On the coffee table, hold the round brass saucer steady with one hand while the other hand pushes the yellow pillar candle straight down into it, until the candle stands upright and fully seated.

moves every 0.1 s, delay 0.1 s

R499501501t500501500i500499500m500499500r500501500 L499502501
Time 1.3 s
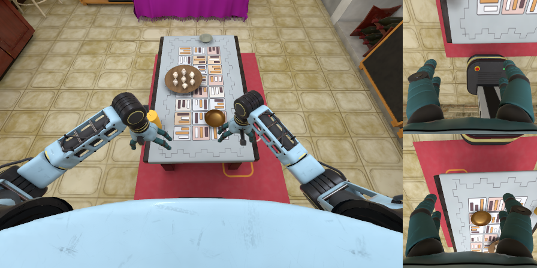C563 R533658328500600500400500500112t519434631i519566631m481566631r481434631e574607266 L450645314500600500600500500112t519566631i519434631m481434631r481566631e394594264

R499500503499503502500t500512500i500488500m500488500r500512500 L498500503502500500500
R499499509498508506500 L496498509504501500500
R499498515496516512500t500510499i500489499m500489499r500511499 L493494515507502499500
R498497520494522517500t500504501i500493501m500493501r500507501 L489492520510502499500
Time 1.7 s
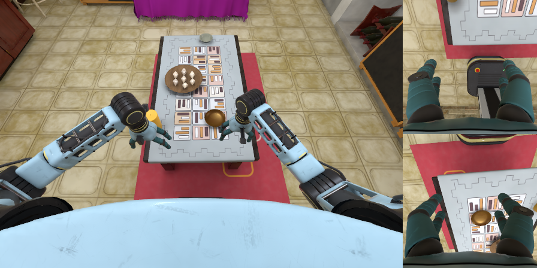C563 R533657329495600499400495506094t519445631i519556632m481556632r481444632e574607266 L449644316500600503600500499112t519566631i519434631m481434631r481566631e394594263

R498497523492527521500t500517501i500474501m500474501r500526501 L487490522512503498500
R498496523492529522500t500506501i500491501m500491501r500508501 L486490522513503498500
R497496523492529522500t500512499i500482499m500482499r500518499 L487490522514503499500
R497496522493529522500t500491498i500513498m500513498r500487498 L487490522514503499500
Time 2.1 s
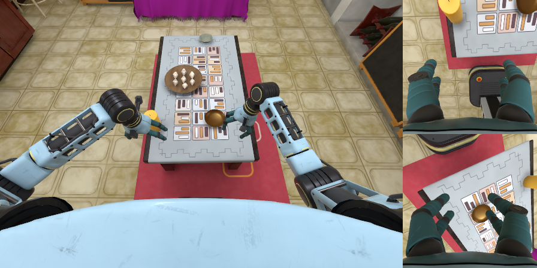C563 R531656337469595495412473540067t519456632i519539633m481539633r481460633e571607268 L445640324502598518600499495112t519566631i519434631m481434631r481566631e390591262

R497497523493529522500t500491499 L487490521513503499500
R497498522492529522500r500486499 L487491520512503499500
R497498522492530522500 L487491520512502499500
R497497522493530522500 L488492520512502498500
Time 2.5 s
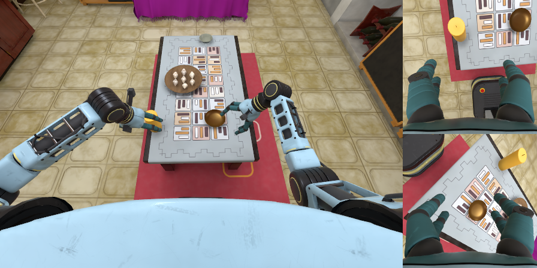C563 R530654345443582502442458570086t519449631i519551631m481551631r481450631e567608269 L441636332504594533600499492112t519566631i519434631m481434631r481566631e386587260

R497497522493530522500i500501500m500501500 L489492519512502498500
R497498522493529522500 L489492518511502499500
R496498522492529522500 L489492518511502499500
R496498522492529522500 L489493518510502499500
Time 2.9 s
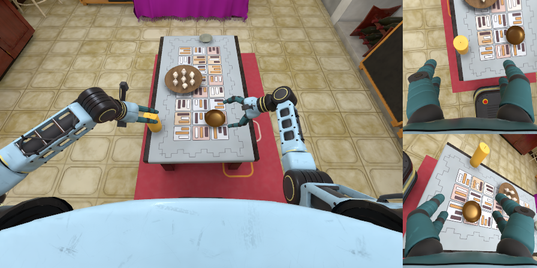C563 R528652353426564519485456589088t519448631i519552631m481552631r481448631e563609269 L437632339507588546599498489112t519566631i519434631m481434631r481566631e383584257

R496497522492530522500 L489494518510502499500
R496497522493530522500 L489493518510502499500
R496498521493530522500 L490493517510502499500
R495498521493530522500 L490494517510502499500e492489494
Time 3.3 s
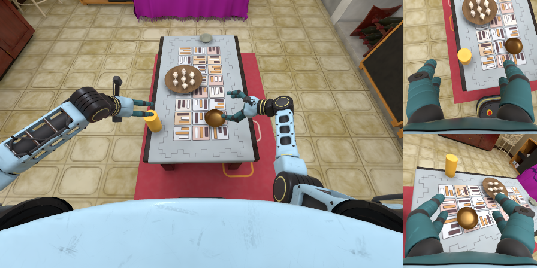C563 R527649362422546542529468590088t519448631i519552631m481552631r481448631e557610267 L433629345509582557599499486112t519566631i519434631m481434631r481566631e381582255

R495497522492530522500 L490494517510502499500
R494497522492529522500 L490494517510502499500
R495498519494526519500e481502487 L491495515509502499500
R496499515495520514500e490503486 L493496512507502499500
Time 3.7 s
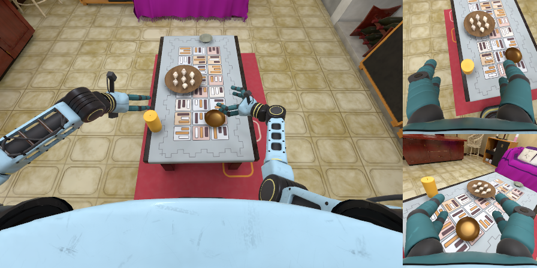C563 R526648370430530565566490575088t519448631i519552631m481552631r481448631e548610264 L430626351512574566599499483112t519566631i519434631m481434631r481566631e379579254

R497499509497513508500e497504488 L496498508
R498500505
R498501502500502501500
L499502501
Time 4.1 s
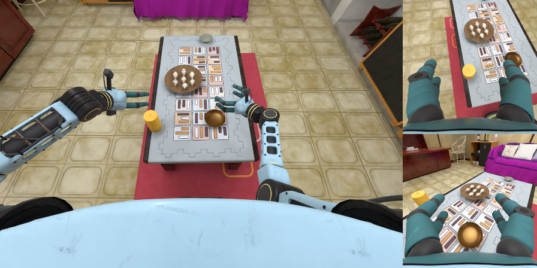C563 R525647373438526574577500564088t519448631i519552631m481552631r481448631e546611261 L429625353513571569598500482112t519566631i519434631m481434631r481566631e379578254

R499502501
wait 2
L499502502
R499503502 L498503503
hold
L499503502
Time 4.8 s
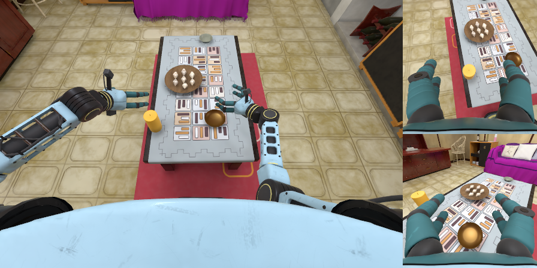C563 R525647373438526574577500564088t519448631i519552631m481552631r481448631e546611262 L429625353513571569598500482112t519566631i519434631m481434631r481566631e379578254

R499502502
hold
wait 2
R499503501 L499504502
R499508501e499508496 L499509502e498505498
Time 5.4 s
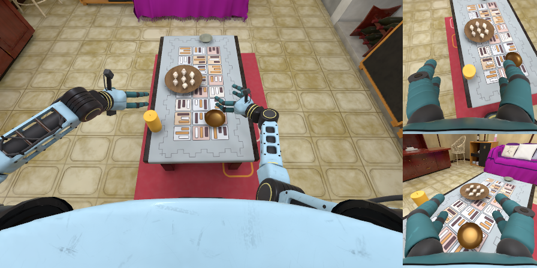C563 R525647373438526574577500564088t519448631i519552631m481552631r481448631e546611262 L429625353513571569598500482112t519566631i519434631m481434631r481566631e379579254

R500515501e499515496 L499515501e498511498
R500522501e499522496 L499522501e498518497
R499527501e499524497 L499527501e499522497
R499531501e500525498 L499531501e499524497
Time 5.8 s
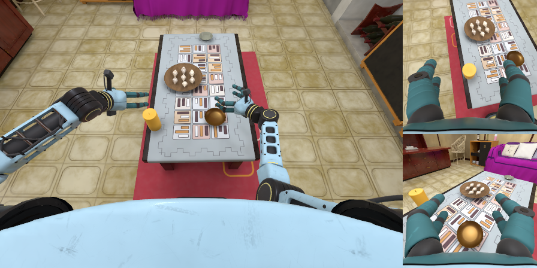C563 R525648373438526574577500564088t519448631i519552631m481552631r481448631e546610262 L429626353513571569598500482112t519566631i519434631m481434631r481566631e379578254

R499531501e500525498 L499531501e499524498
R500529501e500525497 L499529501e499523498
R500526501e499525496 L500526501e498522498
R500525501e499525496 L499525501e498522498
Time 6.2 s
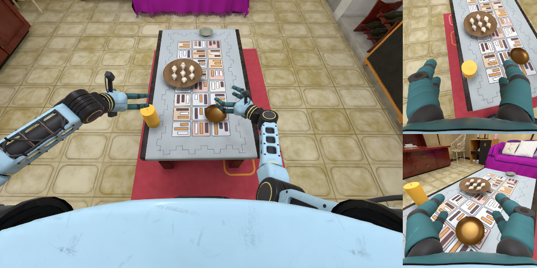C563 R525649373438526574577500564088t519448631i519552631m481552631r481448631e546609262 L429627353513571569598500482112t519566631i519434631m481434631r481566631e379578253

R499525501e499526496 L499524502e498521498
R499526501e499526496 L499526502e498522498
R499527501e499526496 L499527501e498522498
R500527501e499526496 L500527501e498523498
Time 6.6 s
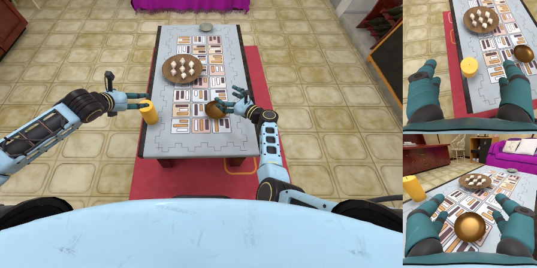C563 R525649373438526574577500564088t519448631i519552631m481552631r481448631e546609262 L429627353513571569598500482112t519566631i519434631m481434631r481566631e379578254

R500527501e499526496 L499527501e498523498
R499526501e499526496 L499526501e498523498
R499526501e499526496 L499527501e498523498
R499526501e499526496 L500527501e498523498
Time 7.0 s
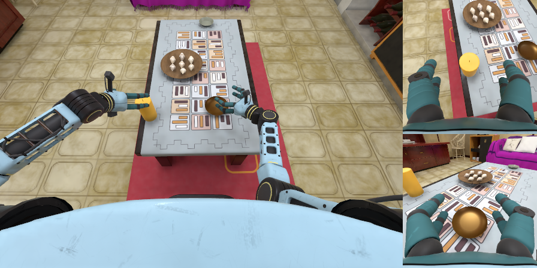C563 R525649373438526574577500564088t519448631i519552631m481552631r481448631e546609262 L429627353513571569598500482112t519566631i519434631m481434631r481566631e379578253

R500527501e500526497 L500527501e498523498
R500527501e500526497 L499526501e498522498
R500525501e499526496 L499525501e498522498
R499521501e498526495 L499521501e497520499
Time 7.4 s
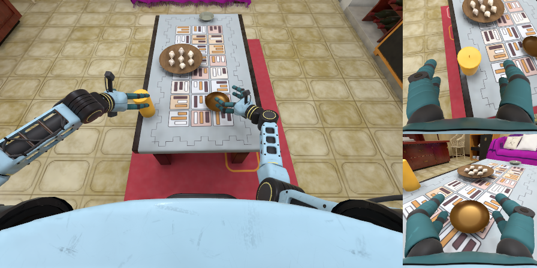C563 R525649373438526574577500564088t519448631i519552631m481552631r481448631e546609262 L429627353513571569598500482112t519566631i519434631m481434631r481566631e379578253

R499515501e498521495 L500515501e497515499
Le498507499
hold
hold
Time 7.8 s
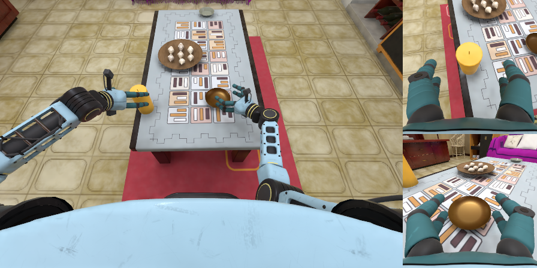C563 R525647373438526574577500564088t519448631i519552631m481552631r481448631e546611261 L429625353513571569598500482112t519566631i519434631m481434631r481566631e379578253

hold
L499503501
hold
R499503501 L499504502t500494500i500506500m500506500r500494500
R497505503 L500509508t500492501i500507502m500507502r500493502
R495507506 L502516515t500485504i500523505m500523505r500477505
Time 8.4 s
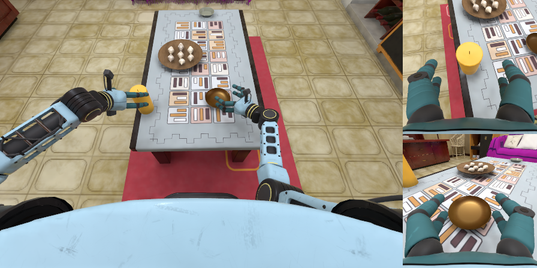C563 R525647373438526574577500564088t519448631i519552631m481552631r481448631e546611261 L429625354513571569598500482109t519563631i519437631m481437631r481563631e379579253

R492509510 L503524523501500500500t500496499i500504499m500504499r500496499
R489512512 L504529527i500499498m500499498r500501498
R488513513 L504529526t500502498i500495497m500495497r500505497
R489513512 L504525522t500497500i500504500m500504500r500496500
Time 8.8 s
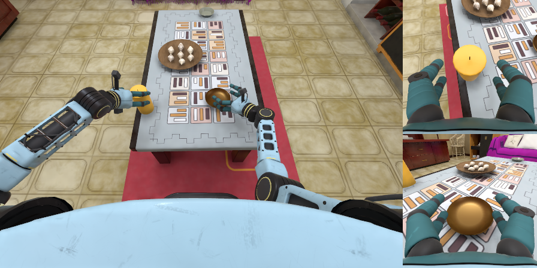C563 R522650376438526574577500564088t519448631i519552631m481552631r481448631e545609265 L430633361513570570598500482095t519556631i519444632m481444632r481556632e384585257

R491510510 L503520517t500482501i500526501m500526501r500474501
R494508508 L502515513t500495501i500506501m500506501r500494501
R496505505500500500500 L501511508t500505499i500494498m500494498r500506498
Li500486498r500513498
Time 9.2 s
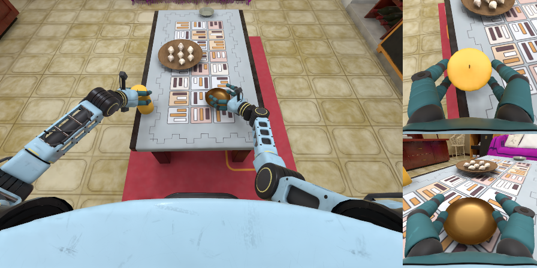C563 R519653379438526574577500564088t519448631i519552631m481552631r481448631e545607270 L431640367513570570598500482074t519547632i519456633m481456633r481544633e390591262

Li500491498
hold
Li500499500
R500503501 Lt500494500i500506500m500506500r500495500
R500505501 L499501501t500488500i500512500m500513500r500489500
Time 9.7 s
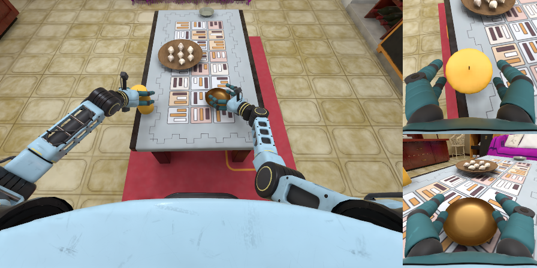C563 R519653380438526574577500564088t519448631i519552631m481552631r481448631e545607271 L431640368513570570598500482094t519555631i519445631m481446631r481554631e391591262

R500508501 L498501502499500501500t500488500r500489500
R499509501 Lt500488500i500511500m500512500r500489500
R499508501 Lt500495500i500510500m500505500r500490500
R500507501 Lt500495500i500505500m500505500r500496500
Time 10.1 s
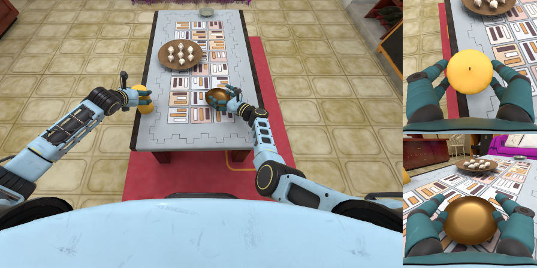C563 R519655380438526574577500564088t519448631i519552631m481552631r481448631e546606272 L431640368512571570598501482069t519541631i519456631m481458631r481544631e391591263

R500507501 Lt500499500i500500499m500501500r500500499
Lt500493499i500509499m500511499r500491499
L500501501t500487499i500520498m500521498r500480498
Rr500498500 L504492502t500482497i500527495m500528495r500473495
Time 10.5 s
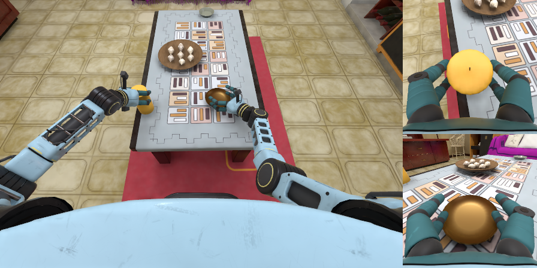C563 R519655380438525574577500564088t519448631i519552631m481551631r481449631e546606273 L431640368512571570598501482064t519540631i519459631m481460631r481541631e391591263

Rm500503500 L510479503500502499500e495493504
Rr500498499 L522464505500505499500e495490509
Rm500504499 L532454506500508500500t500485498i500524496e499490516
L543456508500510500500t500487499i500521497m500524496r500477497e507495521
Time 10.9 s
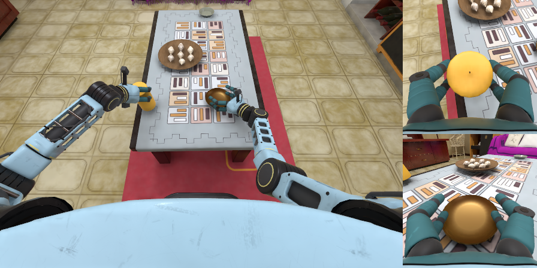C563 R519655380438525574577501564088t519448631i519552631m481550632r481449631e546606273 L435634369514571569598500480058t519537630i519462631m481461631r481539631e390589265

Rm500505499 L552463510500511500500t500488499i500519497m500522497r500479497e516500526
Rr500497500 L559475511500512499500t500489499i500518498m500520497r500481498e524504528
Rm500506499 L563485511500512499500e530506529
Rr500496500 L564493511500511499500e534506528
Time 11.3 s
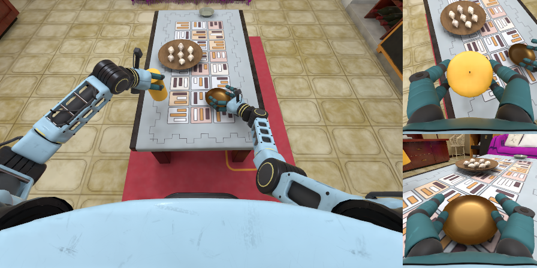C563 R519655380438525574577501564088t519448631i519552631m481550631r481449631e546606273 L453620371523571566595501467059t519537631i519462631m481461631r481539631e396589274

Rm500507499 L565498511500511500500t499489499m500521497r500480497e537505527
L566500511501511500500e539503526
L566501511501511499500
Rm500508498r500495499 L565501511500511499500
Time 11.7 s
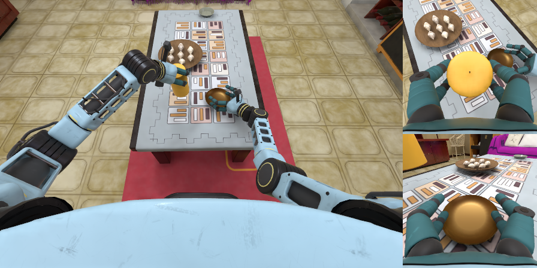C563 R519656380438525574577501564088t519448631i519552631m481550631r481449631e546606273 L477618375531571563589501455059t519537631i519462631m481461631r481539631e410591285

L565501511500511499500t500488499i500519497m500522497r500479497
Rm500509498 L565501511500511500500
Rr500494499 L563501510501511500500
L551500509501509499500e537488514
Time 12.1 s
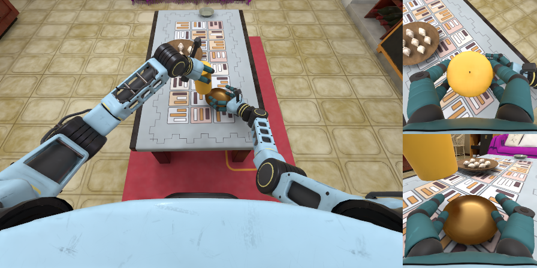C563 R519655380438525574577501564088t519448631i519552631m481550631r481449631e546606273 L501618379540571557582500443059t519537631i519462631m481461631r481539631e427590293

Rm500510498 L536500506500506499500e526490510
Rr500493499 L518501504e513494505
Rm500511498
hold
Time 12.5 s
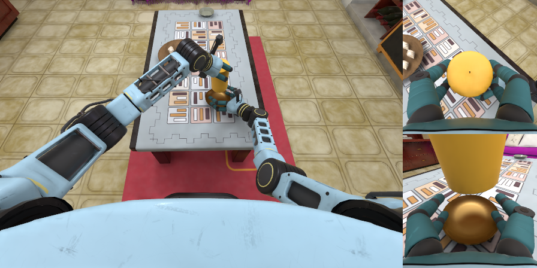C563 R519655380438525574577501564088t519448631i519552631m481550631r481449631e546606273 L516618381545571554577500436059t519537631i519462631m481461631r481539631e438586298

hold
Rm500511498r500492498 L501503503497500503500
Rm500512498 L502507504493500506500
Rr500491498 L502515504
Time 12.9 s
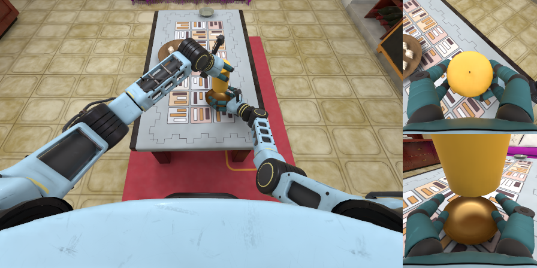C563 R519655380438525574577501564088t519448631i519552631m481551631r481450631e546606273 L516618382544573552577500436059t519537631i519462631m481461631r481539631e439585298

L501523502496500503500
Rm500513497 L500529501
Rr500490498 L499531501
L499531501
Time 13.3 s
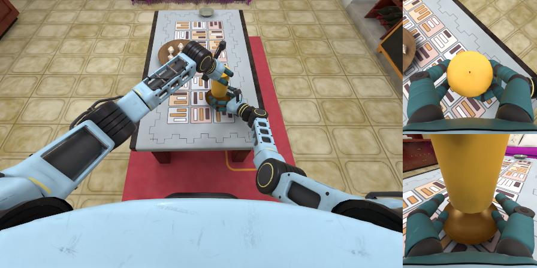C563 R519655380438525574577501564088t519448631i519552631m481551632r481450631e546606273 L517627382541577549577500436059t519537631i519462631m481461631r481539631e444584299

Rm500514497 L500530501
Rr500489498 L500525501
L500519501
Rm500514496r500488498 L499513501
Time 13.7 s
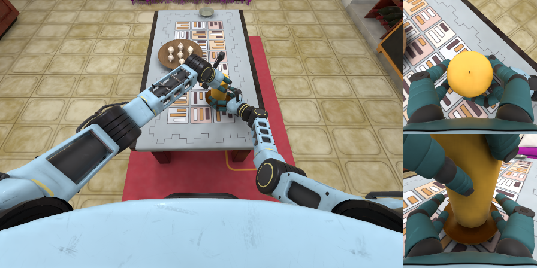C563 R519655380438525574577501564088t519448631i519552631m481550632r481450631e546606273 L517636382541577549577500436059t519537631i519462631m481461631r481539631e447586297

Rm500515496 L499509502
L499507502
Rr500488497 L500506502
Rm500516496r500487497
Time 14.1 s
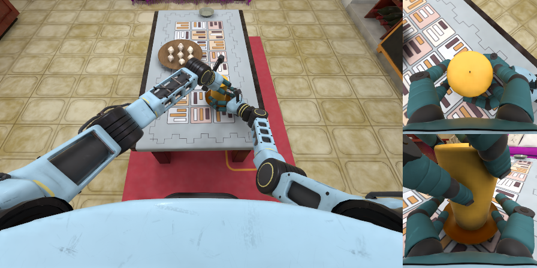C563 R518655380438525574577501564088t519448631i519552631m481550631r481450632e546606273 L517639382541577549577500436059t519537631i519462631m481461631r481539631e448586297

hold
Rm500516496
Rr500486497
hold
Rm500517496 L499506501t500491499i501515498m501517498r501484498
Rm500517495r500485496 L499504501t500497500i500505500m500506500r500494500
L499503501t500501500i500499500m500499500r500501500
L499502502t500503500i500497500m500497500r500503500
Rm500518495r500484496 Lt500505500i500495500m500495500r500505500
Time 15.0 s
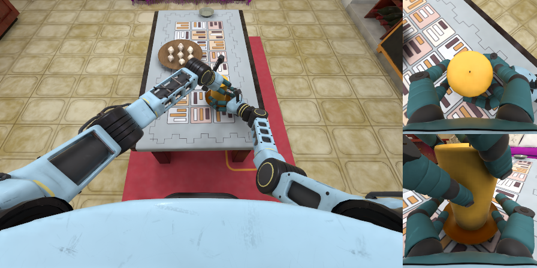C563 R519655380438525574577501564088t519448631i519552631m481551631r481449631e546606273 L517639382541577549577501436062t519539631i519461631m481459631r481541631e448586297

Lt500518500i500483500m500483500r500517500
L500502501t499528499i500474499m500475499r500525499
R500501500r500483496 L498497498t499521499i500479499m500480499r500520499
R500497499 L495492496t500510499i500488499r500511499
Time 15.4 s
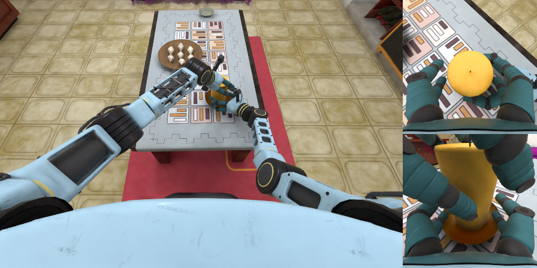C563 R519655380438525574577501564088t519448631i519552631m481551631r481449631e546606273 L517638382541577549577500436104t519562631i519442632m481441632r481559632e448586297

R503492496m500519495 L492485493m500496500e477505499
R507489492m500509497r500497499 L490480489e473505498
R512488485m500491503r500510502 L488476486e472504497
R516489480500500500500m500485504r500513503 L486473485e472504496
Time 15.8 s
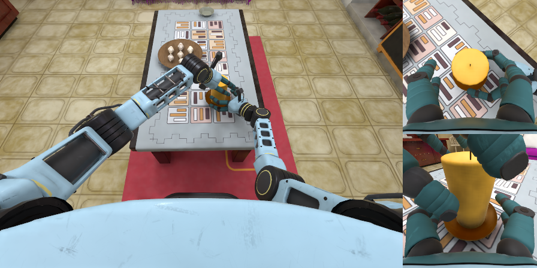C563 R520652378438526574577500564088t519448631i519552631m481568627r481435628e545608269 L514632378540577549577501436112t519567630i519434631m481434631r481566631e441588296

R520490475m500486504 L485471484e473502496
R522490473 L484468483e473501497
R525489470 L483465481
R525489469 L482465480
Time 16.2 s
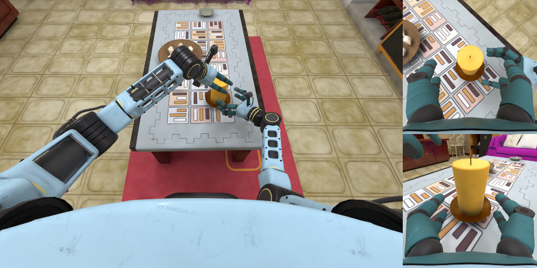C563 R528648368439526574577500564088t519448631i519552631m481554631r481447631e546612258 L508621372540577549577501436112t519567630i519434631m481434631r481566631e431589295

R522491473m500499500r500501500 L484470483
R517494480 L488478488
R509497489 L493488494
R504499496
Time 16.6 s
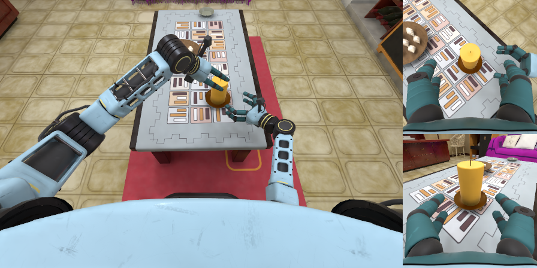C563 R535644359439526574577500564088t519448631i519552631m481552631r481448631e547614248 L503610366541577549577501436112t519567630i519434631m481434631r481566631e424588294

hold
hold
hold
hold
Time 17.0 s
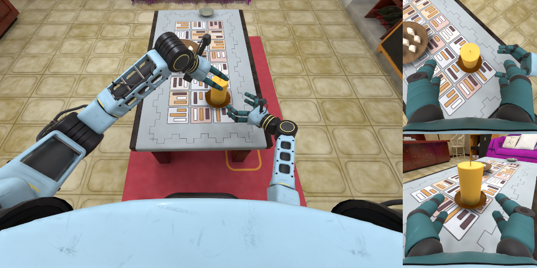C563 R536643358438526574577500564088t519448631i519552631m481552631r481448631e548614247 L503609366541577549577500436112t519567630i519434631m481434631r481566631e423588294

hold
hold
hold
hold
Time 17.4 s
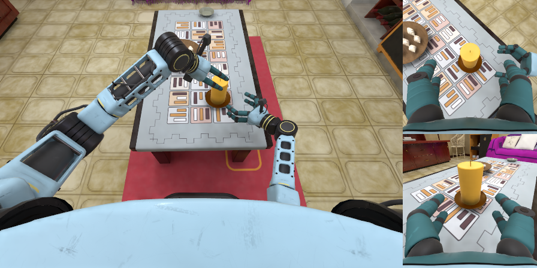C563 R536643358438526574577500564088t519448631i519552631m481552631r481448631e548614247 L503609366541577549577500436112t519567630i519434631m481434631r481566631e423588294

hold
hold
hold
hold
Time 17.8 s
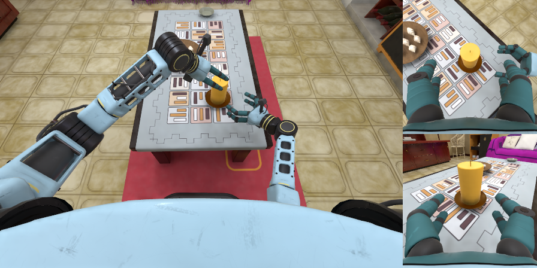C563 R536643358438526574577500564088t519448631i519552631m481552631r481448631e548614247 L503609366541577549577500436112t519567630i519434631m481434631r481566631e423588294

done
